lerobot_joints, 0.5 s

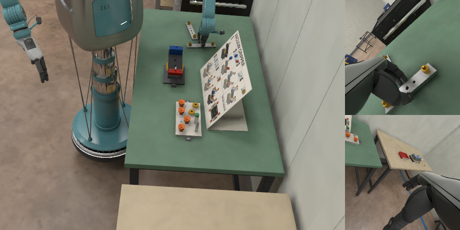R joints 9 143 -42 129 -30 5 156, 339 -455 1153, 0 0 -100, 100 0 0, 96, tips 15 -12 123, 21 106 124, 4 106 125. L joints 79 71 -123 98 -101 82 5, 243 492 874, 0 0 -100, 89 -46 0, 30, tips 15 -24 124, 22 -69 126, 4 -69 125. Torso joints 415. Base. Camera 1570 -794 2198, -53 45 -72, 58 81 8
{"right_j1.pos": 9.4, "right_j2.pos": 142.9, "right_j3.pos": -41.9, "right_j4.pos": 129.0, "right_j5.pos": -29.5, "right_j6.pos": 4.9, "right_j7.pos": 155.9, "right_grip.pos": 100, "right_thumb_x.pos": 15.0, "right_thumb_y.pos": -12.0, "right_thumb_z.pos": 123.1, "right_index_x.pos": 21.2, "right_index_y.pos": 105.6, "right_index_z.pos": 124.3, "right_middle_x.pos": 4.0, "right_middle_y.pos": 106.3, "right_middle_z.pos": 125.3, "left_j1.pos": 79.2, "left_j2.pos": 71.0, "left_j3.pos": -123.0, "left_j4.pos": 98.4, "left_j5.pos": -100.5, "left_j6.pos": 82.1, "left_j7.pos": 5.3, "left_grip.pos": 31, "left_thumb_x.pos": 14.9, "left_thumb_y.pos": -24.1, "left_thumb_z.pos": 124.5, "left_index_x.pos": 21.5, "left_index_y.pos": -68.9, "left_index_z.pos": 125.6, "left_middle_x.pos": 4.0, "left_middle_y.pos": -69.1, "left_middle_z.pos": 125.2, "t1.pos": 414.5, "forward.pos": 0.0, "left.pos": 0.0, "turn_left.pos": 0.0}

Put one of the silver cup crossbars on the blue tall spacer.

{"right_j1.pos": 9.4, "right_j2.pos": 142.9, "right_j3.pos": -41.9, "right_j4.pos": 129.0, "right_j5.pos": -29.5, "right_j6.pos": 4.9, "right_j7.pos": 155.9, "right_grip.pos": 100, "right_thumb_x.pos": 15.0, "right_thumb_y.pos": -12.0, "right_thumb_z.pos": 123.1, "right_index_x.pos": 21.2, "right_index_y.pos": 105.6, "right_index_z.pos": 124.3, "right_middle_x.pos": 4.0, "right_middle_y.pos": 106.3, "right_middle_z.pos": 125.3, "left_j1.pos": 76.4, "left_j2.pos": 69.9, "left_j3.pos": -121.4, "left_j4.pos": 96.4, "left_j5.pos": -100.6, "left_j6.pos": 81.0, "left_j7.pos": 5.2, "left_grip.pos": 10, "left_thumb_x.pos": 17.1, "left_thumb_y.pos": -50.1, "left_thumb_z.pos": 116.2, "left_index_x.pos": 20.3, "left_index_y.pos": -49.6, "left_index_z.pos": 119.9, "left_middle_x.pos": 3.9, "left_middle_y.pos": -58.5, "left_middle_z.pos": 122.4, "t1.pos": 414.5, "forward.pos": 0.0, "left.pos": 0.0, "turn_left.pos": 0.0}
